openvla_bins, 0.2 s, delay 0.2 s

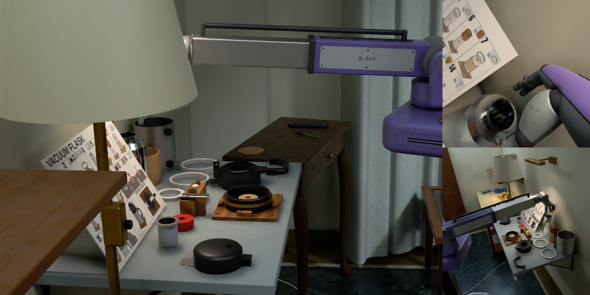R -272 -70 1948, 4 96 28, -94 14 -32, 73, tips 15 3 122, 24 92 122, 7 92 123, -9 31 78, -18 32 70. Base. Camera 694, -4 -96 -28

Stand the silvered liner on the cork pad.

128 128 128 128 128 128 201 128 128 128 128 128 128 128 128 128 128 128 128 128 128 128 128 128 128
